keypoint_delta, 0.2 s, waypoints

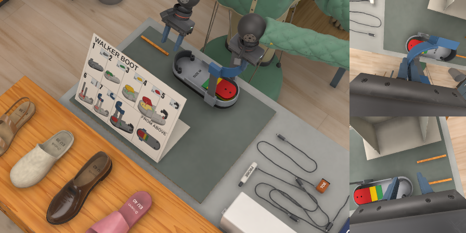R 19 1487 1114, -29 89 -35, -77 0 64, 48. L 265 1401 960, 0 100 0, -76 0 65, 6. Camera 1673, 2 88 48, 100 -2 0

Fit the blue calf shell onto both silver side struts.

R500500500 L500500500489501510511501490
